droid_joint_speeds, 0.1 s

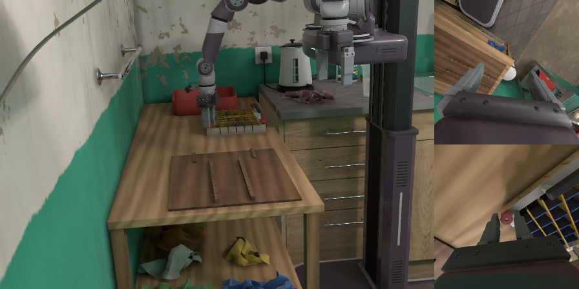R joints -1 72 14 72 -1 21 -151, 502 -185 51, 0 0 -100, -47 -88 1, 32. L joints 63 -3 39 115 0 30 -42, 187 434 317, -1 0 -100, -35 94 0, 94. Torso joints 920. Base. Camera 567 1740 571, -5 -95 -30, -100 7 -6

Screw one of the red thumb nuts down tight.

[0.04, -0.03, 0.03, 0.01, 0.23, -0.03, 1.02, 0.82, 0.00, 0.00, 0.00, 0.00, 0.00, 0.00, 0.00, 0.00, 0.000, 0.000, 0.000, 0.00]
